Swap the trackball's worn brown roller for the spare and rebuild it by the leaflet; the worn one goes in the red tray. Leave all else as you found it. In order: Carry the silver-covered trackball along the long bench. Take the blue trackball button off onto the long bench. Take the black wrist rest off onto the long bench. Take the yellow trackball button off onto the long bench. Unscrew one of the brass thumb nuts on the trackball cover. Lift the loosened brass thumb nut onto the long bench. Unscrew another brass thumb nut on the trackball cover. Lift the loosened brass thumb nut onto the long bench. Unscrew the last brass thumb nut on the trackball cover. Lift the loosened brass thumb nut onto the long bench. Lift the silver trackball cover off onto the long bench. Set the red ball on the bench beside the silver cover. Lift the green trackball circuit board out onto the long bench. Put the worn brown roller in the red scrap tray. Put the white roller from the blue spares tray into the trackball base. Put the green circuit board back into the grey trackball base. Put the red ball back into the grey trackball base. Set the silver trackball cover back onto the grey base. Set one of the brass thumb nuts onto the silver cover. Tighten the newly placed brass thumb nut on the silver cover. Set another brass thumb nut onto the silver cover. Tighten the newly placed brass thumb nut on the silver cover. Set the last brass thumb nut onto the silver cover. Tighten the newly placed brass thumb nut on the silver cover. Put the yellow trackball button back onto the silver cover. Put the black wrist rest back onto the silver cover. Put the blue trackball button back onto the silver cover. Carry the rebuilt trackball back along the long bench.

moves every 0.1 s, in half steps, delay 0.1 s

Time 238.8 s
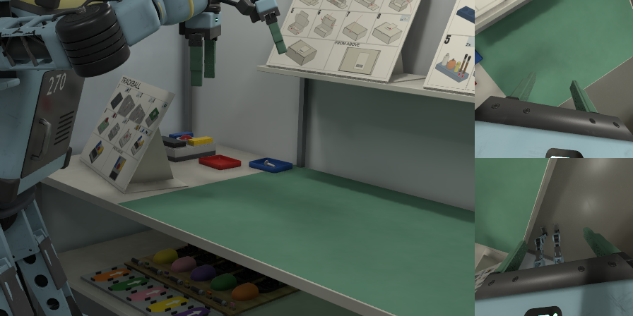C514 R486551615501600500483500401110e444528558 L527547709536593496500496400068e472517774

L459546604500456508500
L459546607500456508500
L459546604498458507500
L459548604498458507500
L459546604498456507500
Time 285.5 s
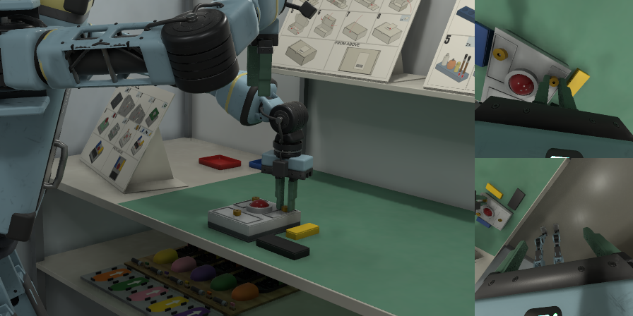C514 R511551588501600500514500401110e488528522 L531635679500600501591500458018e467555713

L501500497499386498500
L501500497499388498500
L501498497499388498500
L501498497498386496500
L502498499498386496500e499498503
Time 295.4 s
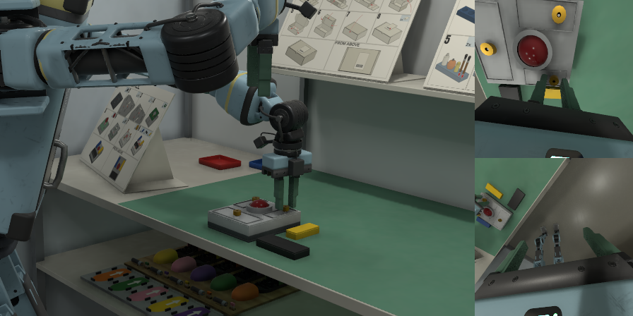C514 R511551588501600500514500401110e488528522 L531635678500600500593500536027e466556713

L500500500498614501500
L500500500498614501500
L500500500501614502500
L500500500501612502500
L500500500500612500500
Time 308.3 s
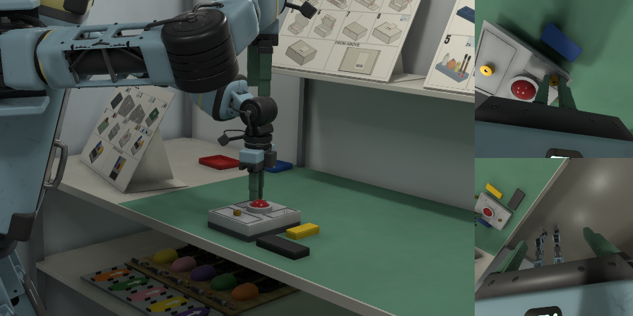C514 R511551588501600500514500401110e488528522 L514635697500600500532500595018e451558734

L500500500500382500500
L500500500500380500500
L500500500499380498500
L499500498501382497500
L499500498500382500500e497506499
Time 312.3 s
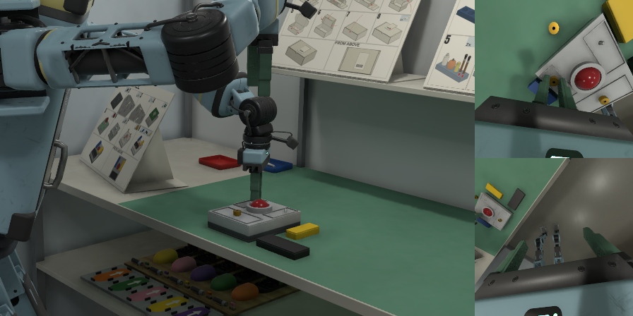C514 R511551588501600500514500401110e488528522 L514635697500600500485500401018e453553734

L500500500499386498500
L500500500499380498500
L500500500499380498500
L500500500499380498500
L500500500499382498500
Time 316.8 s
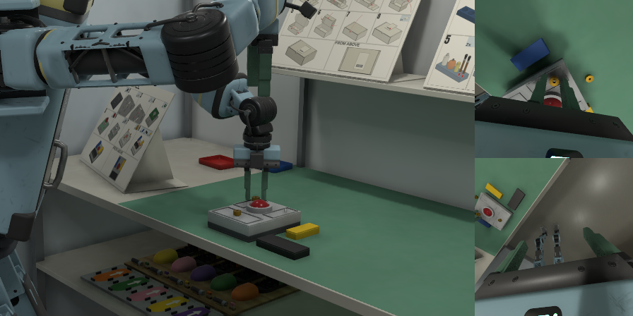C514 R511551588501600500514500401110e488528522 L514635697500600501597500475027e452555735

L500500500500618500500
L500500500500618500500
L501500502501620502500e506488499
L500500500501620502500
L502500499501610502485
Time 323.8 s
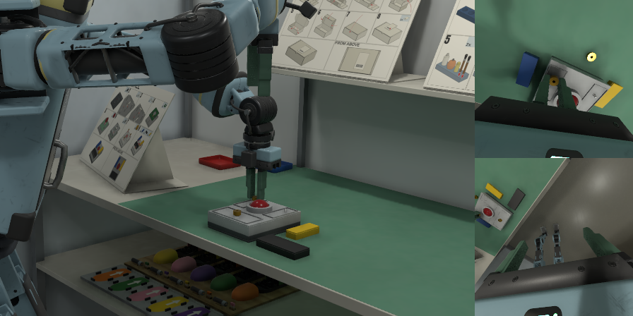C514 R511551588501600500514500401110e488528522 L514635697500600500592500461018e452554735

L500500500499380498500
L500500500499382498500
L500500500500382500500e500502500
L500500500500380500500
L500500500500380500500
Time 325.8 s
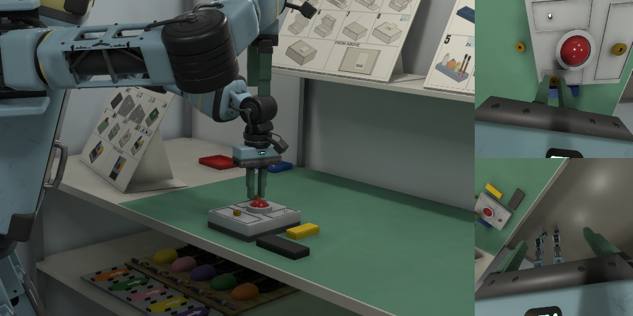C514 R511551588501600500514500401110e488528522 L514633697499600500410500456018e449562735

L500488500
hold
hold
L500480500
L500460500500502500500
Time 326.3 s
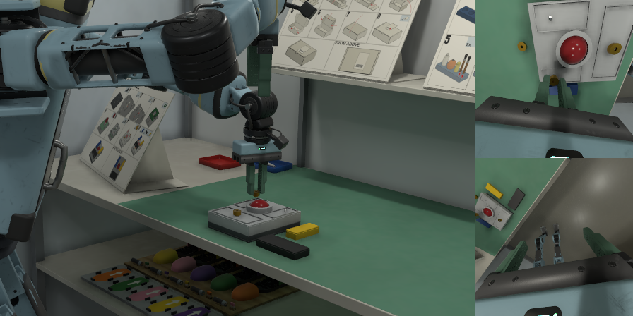C514 R511551588501600500514500401110e488528522 L514631697500600500410500456018e449561735

L503454503500516500500
L507464506500538500500
L511482510500568500500
L516498517501594502500
L519506518501606502500
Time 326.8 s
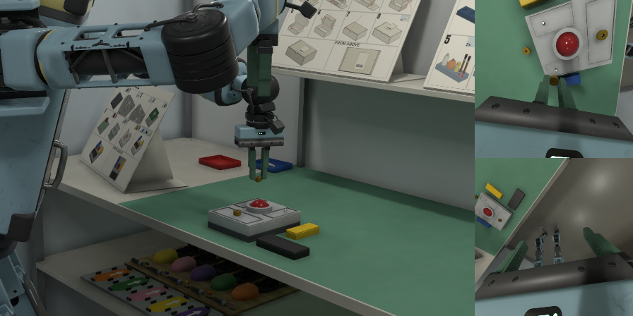C514 R511551588501600500514500401110e488528522 L516622698500600500401500483018e449557736

L521506517500606500500
L519506518500606500500
L517506519500604500500
L519506518500602500500
L519506518500602500500
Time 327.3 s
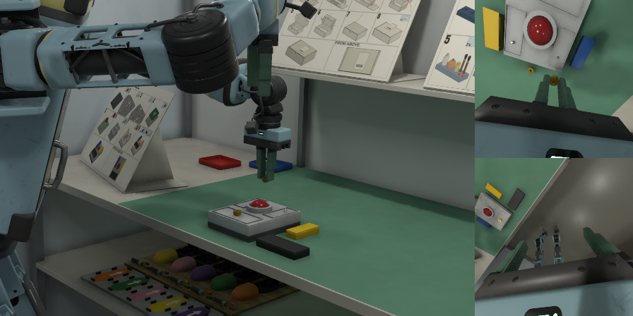C514 R511551588501600500514500401110e488528522 L521624704500600500439500579018e452555734

L518510516500604500500
L519516518500604500500e512494488
L516532515500588500500
L511554510500560500500
L502572505501532502500
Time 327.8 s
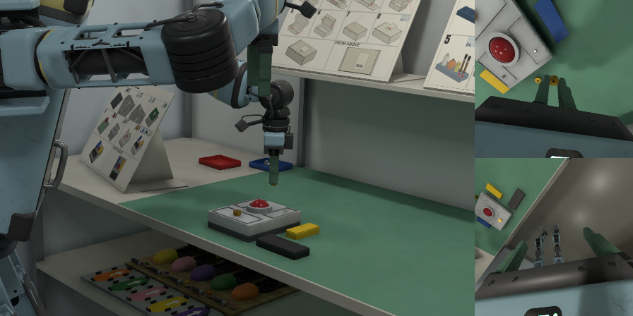C514 R511550588501600500514500401110e488528522 L526630708500600500523500597018e455557730

L503570503502512499500
L501556502
L497540499
L500520500
L500510500
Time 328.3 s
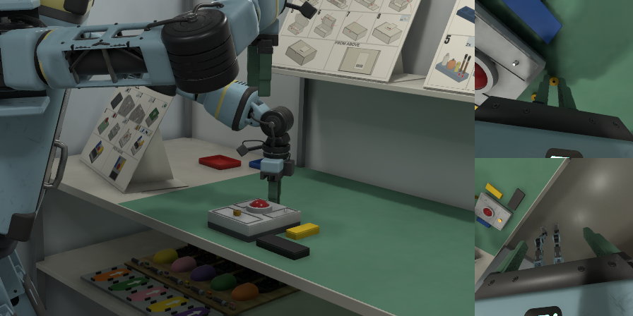C514 R511551588501600500514500401110e488528522 L526644708500600500531500595018e456563726

hold
hold
L500500500498502501510
hold
L500500500500500500500
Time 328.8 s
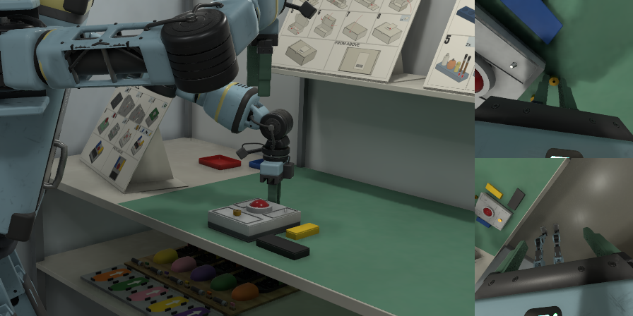C514 R511551588501600500514500401110e488528522 L526646708500600500532500595027e456563726

hold
L500490500
L500472500
L502450499500502500500
L499430498500504500500
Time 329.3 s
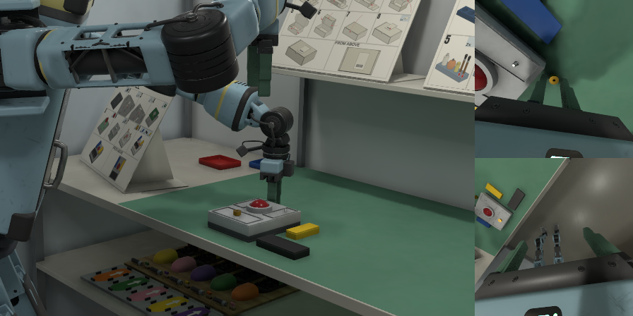C514 R511551588501600500514500401110e488528522 L526643708500600500532500595028e456562727

L494420492500520500500
L490422483500542500500
L485436472501568502503
L479458463501590502500
L474482457499604503500
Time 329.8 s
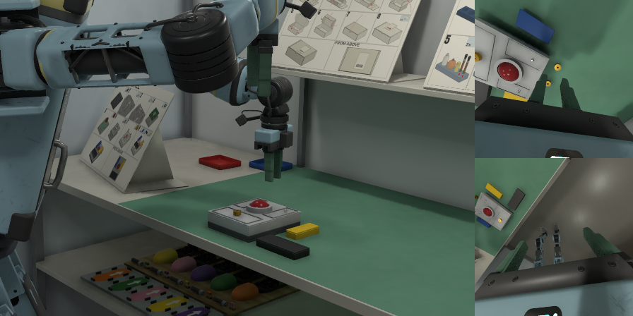C514 R511551588501600500514500401110e488528522 L524622704500600501567499575028e454552733

L474496457499606503500
L475500459501608502500
L475502459501608502500
L474502457499608503500
L475502454498608501500e505492498
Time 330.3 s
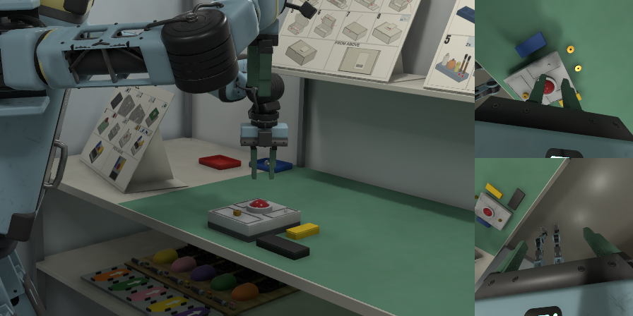C514 R511551588501600500514500401110e488528522 L517621692500600501599500483031e454551734

L476502456500606500500e506490495
L474504457501606502500e506494495
L474502457501608502500e507496492
L474504457501608502500e507498492
L476500456500608500500e508494490
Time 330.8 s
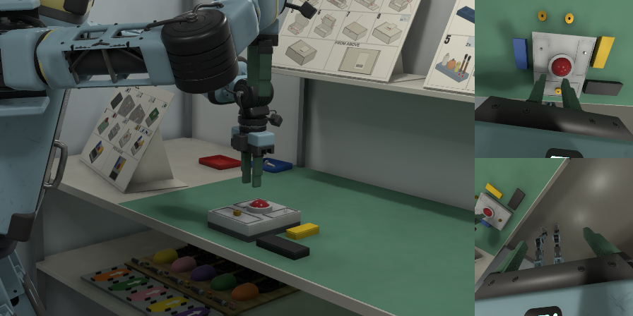C514 R511551588501600500514500401110e488528522 L510622681500600501547501412031e455550733

L474504457501608502500
L478506462501598502500
L481516467501582502500
L486524478498556501500
L493528490498528501500
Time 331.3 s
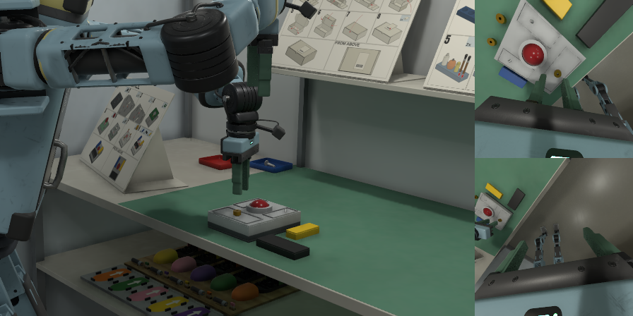C514 R511551588501600500514500401110e488528522 L504624671500600501457501410031e458549729

L499524498
L500514500
L500506500
hold
hold
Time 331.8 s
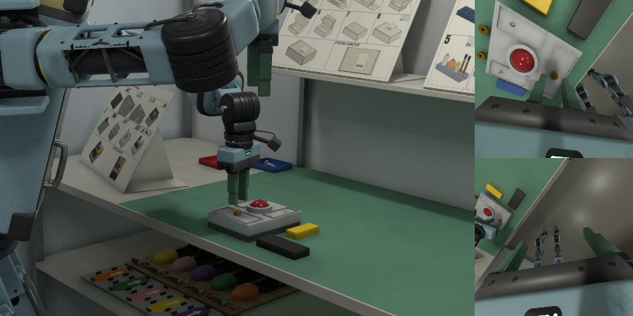C514 R511551588501600500514500401110e488528522 L503629669500600500446500416031e458552728

hold
L498514501
L498528501502500499500
L497534499
L500526500500500500482
L500516500
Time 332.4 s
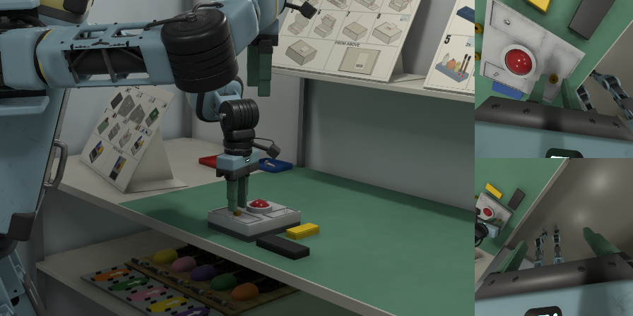C514 R511551588501600500514500401110e488528522 L503634669500600500446500416031e458554727

L500506500
hold
L500502500500492500500
L500502500500450500500
L500502500499406498500
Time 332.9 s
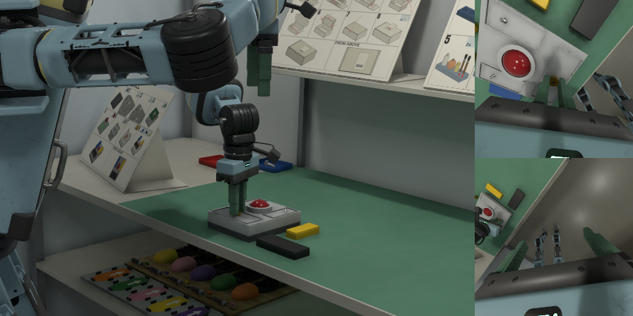C514 R511551588501600500514500401110e488528522 L503635669500600500452500412017e458556727

L498502501499386498500
L497502499499380498500
L497502499499380498500e496512502
L497502499497380499500
L499502498497380499500
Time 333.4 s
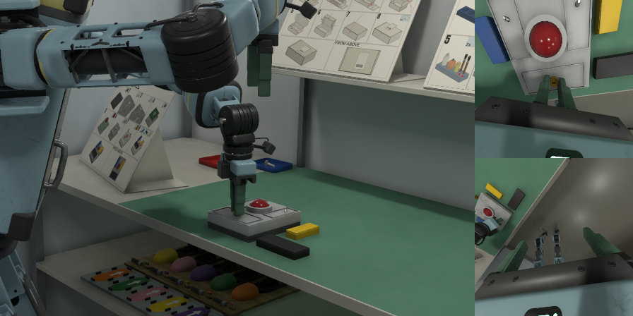C514 R511551588501600500514500401110e488528522 L503635669501600501544501410017e457559727

L499502498497380499500
L499502498499380498500
L499502498499380498500
L499502498499380498500
L499502498497380499500
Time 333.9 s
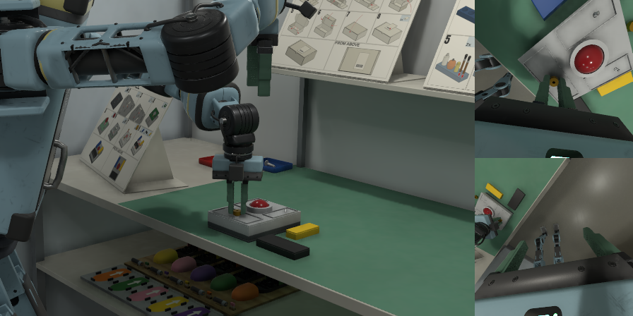C514 R511551588501600500514500401110e488528522 L503635670500600501600500500017e455564727

L499502498499380498500
L499502498499380498500e492516497
L501502497499380498500
L502502499499380498500
L500502500498380496500
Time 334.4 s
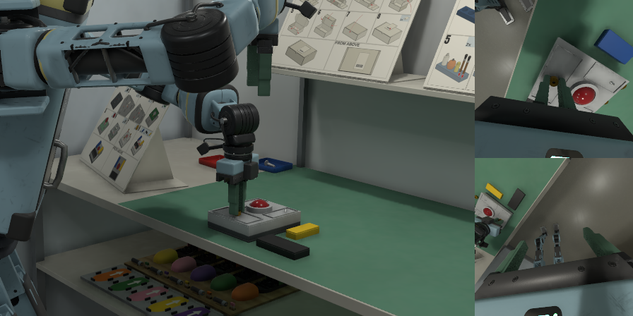C514 R511550588501600500514500401110e488528522 L502635669499600501533500594017e452570726

L500502500498380496500
L500502500499380498500
L500502500500380500500
L500502500500380500500
L500502500499380498500
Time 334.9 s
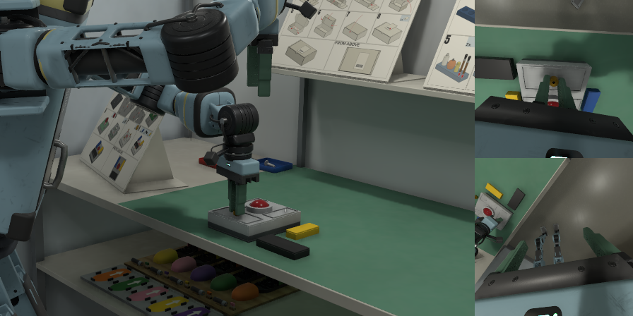C514 R511551588501600500514500401110e488528522 L503635669500600500437500578017e449575725

L501502502499380498500e490522493
L499502503500390500500
L499502503500430500500
hold
hold
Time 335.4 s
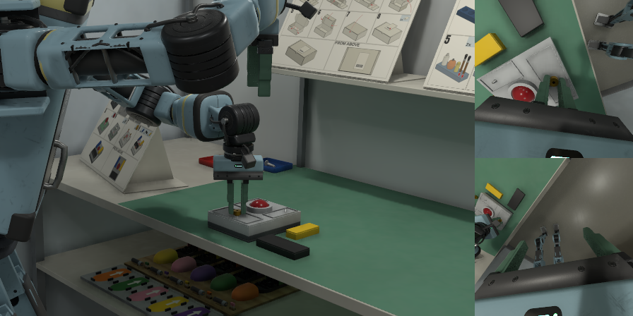C514 R511551588501600500514500401110e488528522 L503635669500600500400500491017e447581723

hold
L498502501501550502510
L498502501501600502500
L499502503501618502500
L503498501500618500500
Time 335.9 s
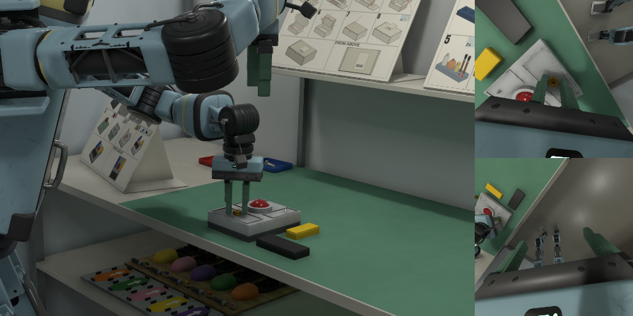C514 R511551588501600500514500401110e488528522 L502636669500600500407500537027e449578724

L502498499500618500500
L499498498501620502500
L500498500501620502500
L500500500501618502500
L500500500501618502500
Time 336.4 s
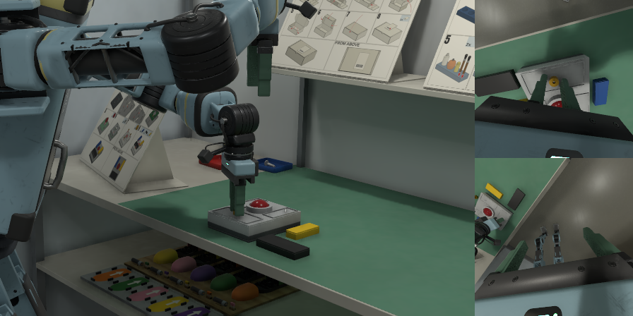C514 R511551588501600500514500401110e488528522 L503635669500600501493499600027e452571726

L500500500501620502500
L501500502500620500500
L500500500499618503500
L500500500499618503500
L500500500501618502500
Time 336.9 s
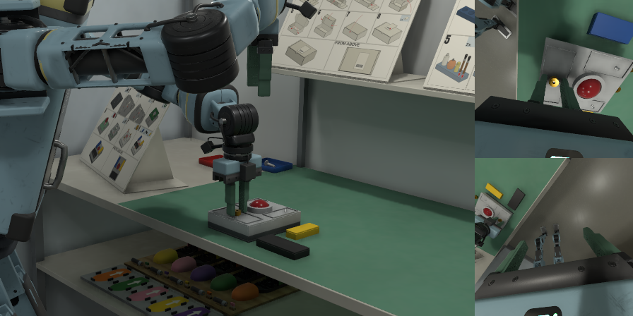C514 R511551588501600500514500401110e488528522 L503635669500600501581500559027e453567727

L500500500501620502500e510474502
L502498499501620502500
L500500500501618502500
L499502498501618502500
L500498500499620503500
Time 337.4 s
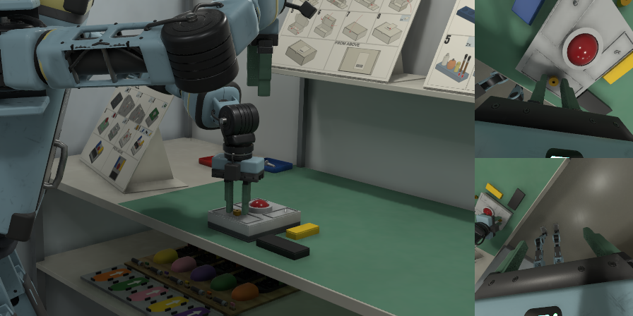C514 R511551588501600500514500401110e488528522 L503635669500600501588500453027e456561727

L500498500501620502500
L500500500500618500500
L499502498501618502500
L501500502501618502500
L502498499501610502485
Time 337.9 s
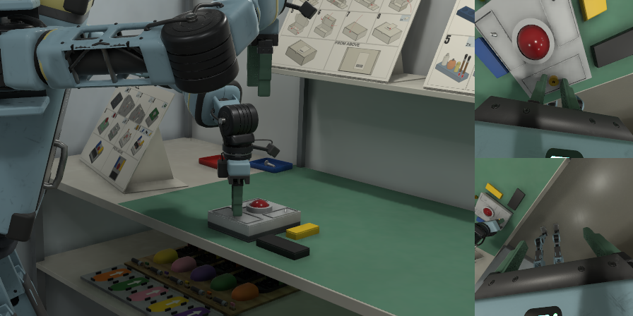C514 R511551588501600500514500401110e488528522 L502635669500600500497500400027e457557727

L500500500501568502500
L500500500500516500500
L500500500500454500500
L500500500499404498500
L500500500499384498500e496510502
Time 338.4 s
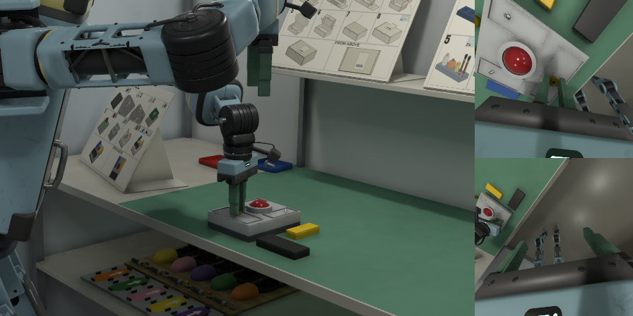C514 R511551588501600500514500401110e488528522 L503635669500600500460500408018e458556727

L500500500499382498500
L500500500499382498500
L500500500499380498500
L500500500499380498500
L500500500499382498500
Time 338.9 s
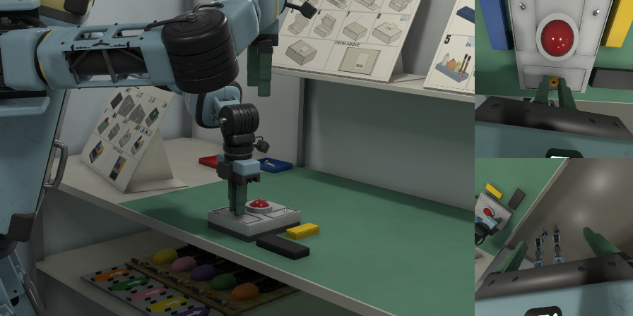C514 R511551588501600500514500401110e488528522 L503635669500600501564501423018e456560727

L500500500498382496500
L500500500498380496500
L500500500499380498500e493514499
L500500500499382498500
L500500500499382498500
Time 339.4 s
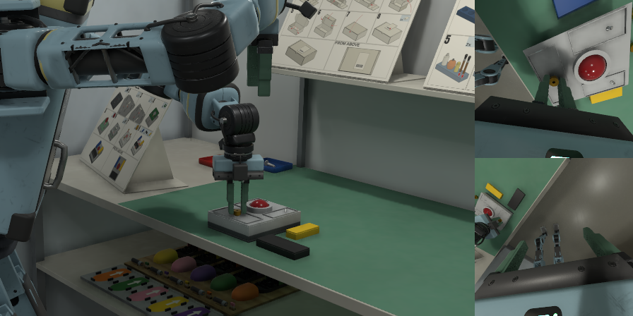C514 R511550588501600500514500401110e488528522 L503635669500600501594500535018e454565727

L500500500499380498500
L500500500499380498500
L500500500501382497500
L500500500501382497500
L500500500499380498500
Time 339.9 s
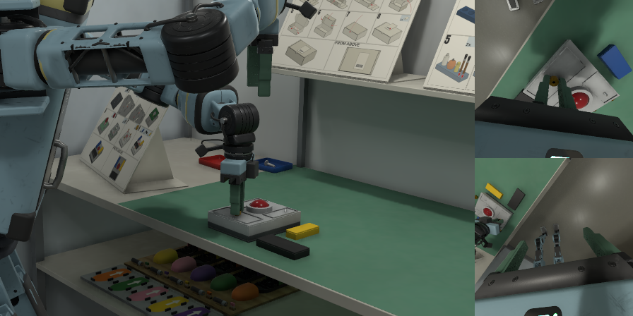C514 R511551588501600500514500401110e488528522 L503635669500600500510500600018e451571726

L500500500499380498500e494518496
L500500500499382498500
L500500500499382498500
L500500500499380498500
L500500500499380498500
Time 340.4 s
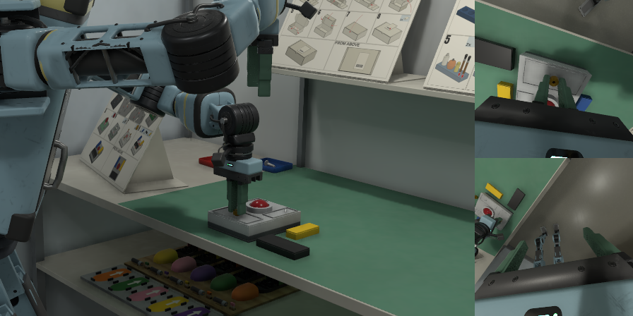C514 R511551588501600500514500401110e488528522 L503635669500600500421500561018e449576725

L498500501499390498500
L498500501500432500500
L498500501500476500500
hold
hold
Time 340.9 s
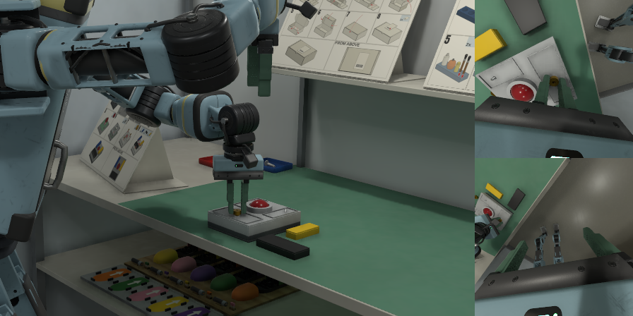C514 R511551588501600500514500401110e488528522 L503635669500600500400500490018e447581723

L498500501501550502510
L500500500501600502509
L500500500501618502500
L500500500501620502500
L500500500501620502500
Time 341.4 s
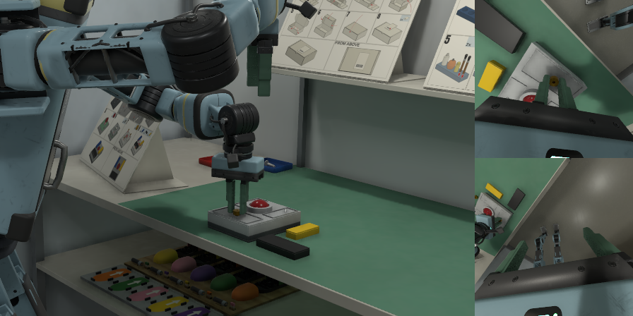C514 R511551588501600500514500401110e488528522 L503635669500600500411500546018e449577724

L500498500501620502500
L500500500501618502500
L500500500501618502500
L500500500501618502500
L500498500499620503500e510472507
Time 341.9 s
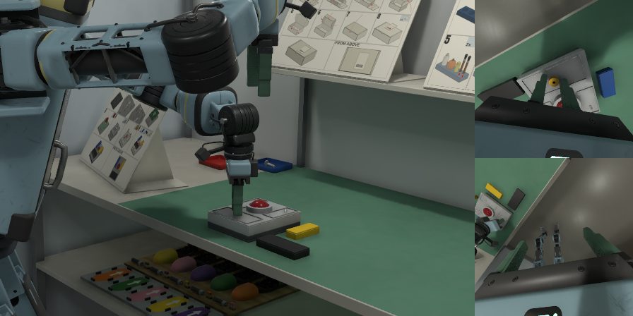C514 R511551588501600500514500401110e488528522 L503635669500600501503499600027e452571726

L500498500499620503500
L500500500500618500500
L500502500500618500500
L500498500501620502500
L500498500501620502500
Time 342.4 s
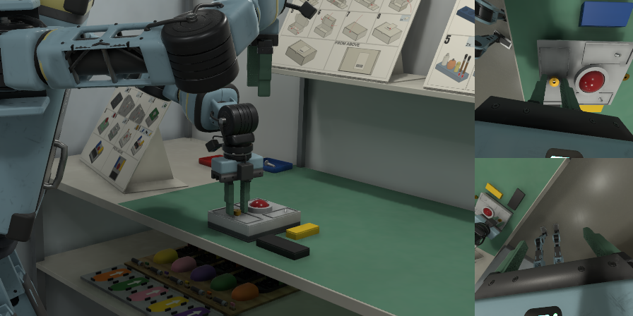C514 R511551588501600500514500401110e488528522 L502635669500600500595500530027e454564728

L500500500501618502500
L502500499501618502500
L502500499501620502500
L500500500501620502500
L500500500501618502500
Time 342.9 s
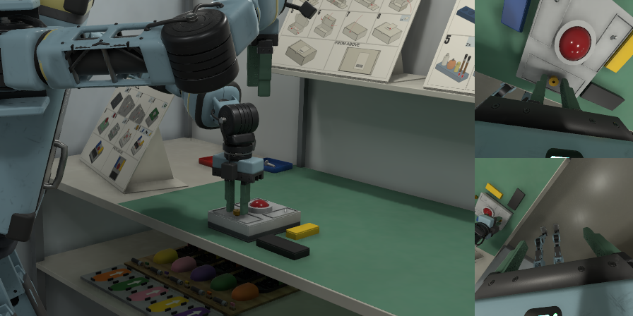C514 R511551588501600500514500401110e488528522 L503635669500600501576500435027e456560728

L500500500501618502500
L500500500501618502500e508478499
L500500500501618502500
L500498500501612502485
L500500500501568502500
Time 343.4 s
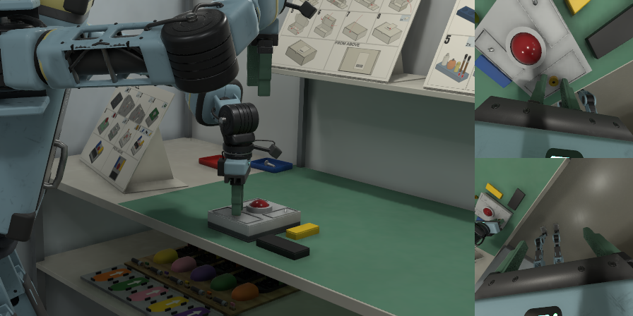C514 R511550588501600500514500401110e488528522 L503635669500600500476500403027e458555727

L500500500500514500500
L500500500499454498500
L500500500499406498500
L500500500499384498500
L500500500499380498500
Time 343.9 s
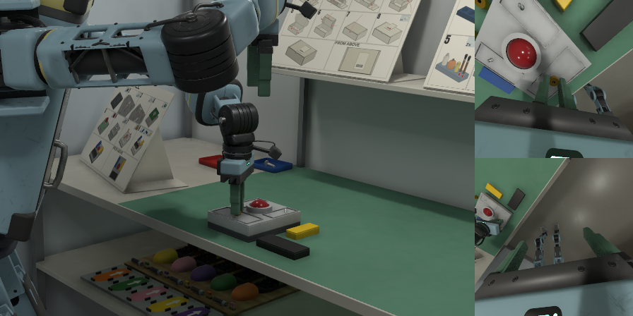C514 R511551588501600500514500401110e488528522 L503635669500600501492501400018e457557727

L500500500499380498500
L500500500497382499500
L500500500497382499500e496510502
L500500500499380498500
L500500500499380498500
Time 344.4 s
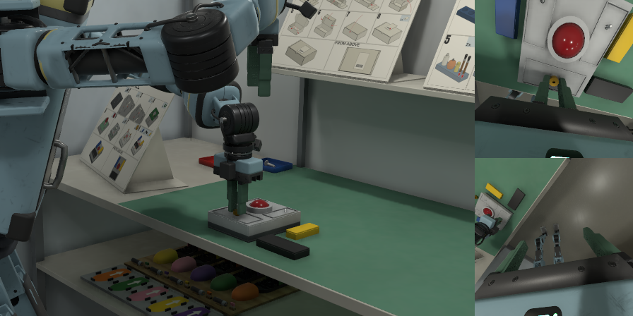C514 R511551588501600500514500401110e488528522 L503635669500600500586500450018e456561728

L500500500499382498500
L500500500499382498500
L500500500499380498500
L500500500501380497500
L500500500501382497500
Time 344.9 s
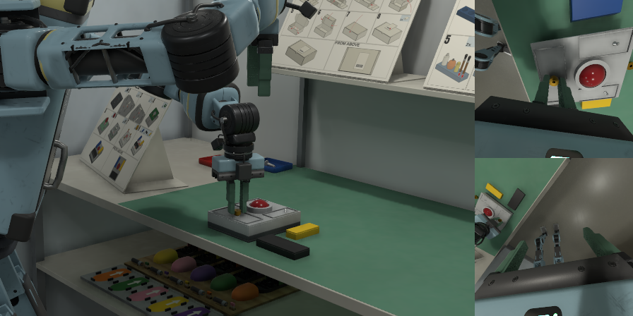C514 R511551588501600500514500401110e488528522 L503635669500600500589500546018e454565727

L500500500499382498500
L500500500499382498500
L500500500499382498500
L500500500499380498500e491516495
L500500500499380498500
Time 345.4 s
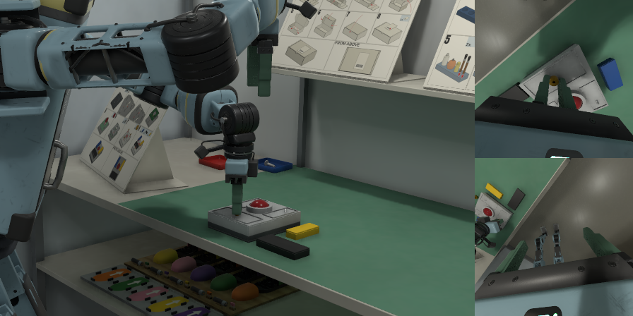C514 R511551588501600500514500401110e488528522 L503635669500600500486500599018e451572726

L500500500499382498500
L500500500499382498500
L500500500499380498500
L498500501499380498500
L498500501499390498500
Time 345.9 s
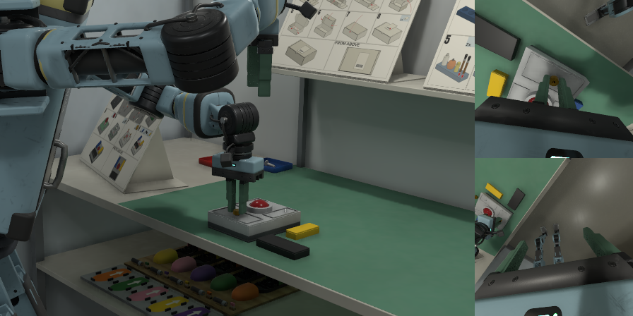C514 R511551588501600500514500401110e488528522 L503635669500600500409500541018e449577724

L498500501500432500500
L500500500500474500500
hold
hold
L500500500501550502510
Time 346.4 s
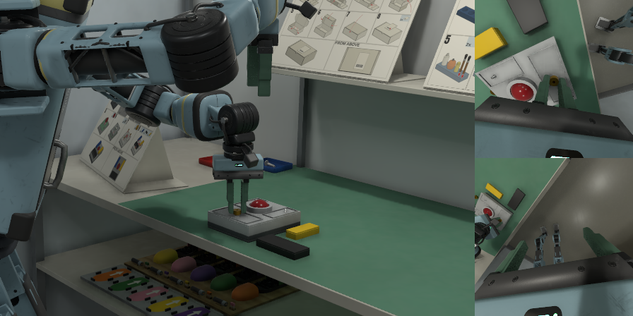C514 R511551588501600500514500401110e488528522 L503635669500600500401500489018e447581723

L500500500501600502509
L500500500501618502500
L500498500501620502500
L500498500501620502500
L500500500499618503500
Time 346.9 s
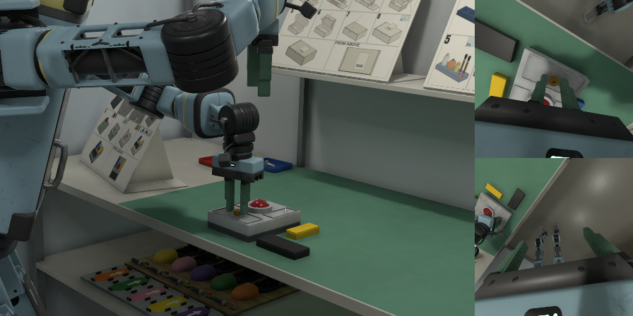C514 R511551588501600500514500401110e488528522 L503635669500600501423499564027e449576725

L500500500499618503500e511472510
L500500500500620500500
L500500500500620500500
L500500500501618502500
L500500500501618502500
